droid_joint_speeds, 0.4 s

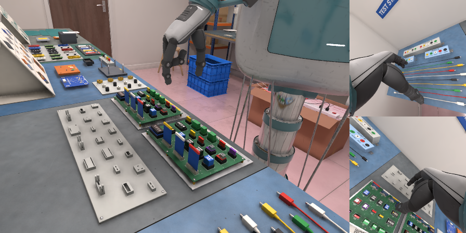R joints 82 59 -101 140 43 -97 118, 352 -250 208, -8 5 -100, 83 -55 -10, 43, tips 15 7 124, 15 86 125, 7 44 74. L joints 71 32 -64 114 42 -98 67, 491 113 307, 0 0 -100, -100 0 0, 96, tips 15 12 123, 21 -106 124, 4 -106 125. Torso joints 427. Base. Camera 801 -83 356, -82 -33 -47, -40 91 5

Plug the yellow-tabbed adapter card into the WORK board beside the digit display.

done
